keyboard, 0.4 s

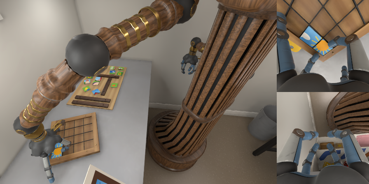R 477 761 1076, 0 100 0, -83 0 -55, 50, tips 0 -35 178, 35 0 179, 0 35 179, -35 0 179. L -428 754 297, 0 100 0, 96 0 29, 49, tips 0 36 166, 136 0 165, 0 -33 163, -136 0 165. Base. Camera 785, 1 70 71, 100 -2 0

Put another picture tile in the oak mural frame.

R> x1 L> r20 w5 z4 index 6 0 -5 middle 0 -1 1 ring -7 0 -5
